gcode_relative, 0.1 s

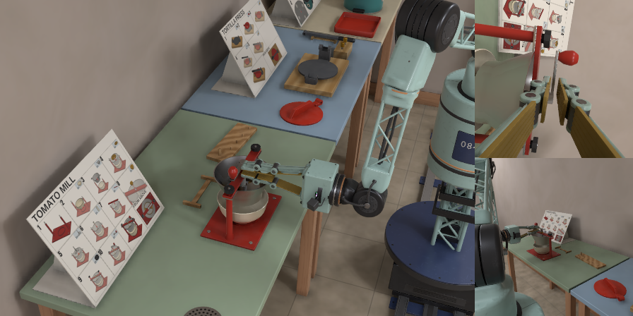R 740 -590 208, 3 -100 1, 0 1 100, 13. Base. Camera 2058 -108 1270, -75 -30 -59, -37 93 0

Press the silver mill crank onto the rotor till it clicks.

G91 G1 X-0.6 Y7.4 Z8.3
